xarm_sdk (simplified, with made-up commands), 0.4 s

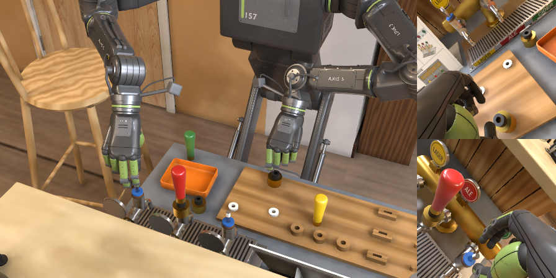R 626 -109 203, 0 0 -100, 94 34 0, 30, tips 15 24 124, 23 70 125, 6 69 125, -10 40 66, -21 39 60. L 350 125 85, -1 -1 -100, -100 0 1, 18, tips 17 -24 107, 17 -70 107, 6 -44 75, -10 -40 66, -22 -39 59. Base. Camera 1284 384 985, -69 -33 -65, -42 91 -2
right.set_servo_cartesian([626.3, -108.6, 202.9, 179.9, -0.1, 109.6])
right.set_gripper_position(268)
right.move_thumb(15.1, 24.1, 124.2)
right.move_index(23.3, 69.6, 125.3)
right.move_middle(6.2, 69.3, 124.8)
right.move_ring(-9.6, 40.3, 66.0)
right.move_little(-21.4, 38.9, 59.6)
left.set_servo_cartesian([350.2, 125.1, 84.7, 179.6, -0.3, -89.8])
left.set_gripper_position(157)
left.move_thumb(17.1, -24.1, 106.6)
left.move_index(17.0, -69.9, 107.5)
left.move_middle(6.2, -43.7, 74.7)
left.move_ring(-9.6, -40.1, 66.0)
left.move_little(-21.6, -39.2, 59.3)
base.move(0.0, 0.0, 0.0)

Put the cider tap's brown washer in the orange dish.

right.set_servo_cartesian([626.0, -107.9, 183.5, 179.9, -0.2, 109.6])
right.set_gripper_position(271)
right.move_thumb(14.5, 24.0, 123.8)
right.move_index(23.3, 69.8, 125.3)
right.move_middle(6.1, 69.5, 124.9)
right.move_ring(-9.6, 40.3, 66.1)
right.move_little(-21.1, 39.7, 59.1)
left.set_servo_cartesian([350.2, 125.0, 84.8, 179.6, -0.4, -89.8])
left.set_gripper_position(161)
left.move_thumb(17.2, -24.3, 106.6)
left.move_index(17.1, -70.0, 107.4)
left.move_middle(5.9, -43.8, 75.1)
left.move_ring(-9.5, -40.0, 65.9)
left.move_little(-20.7, -39.0, 59.0)
base.move(0.0, 0.1, 0.0)
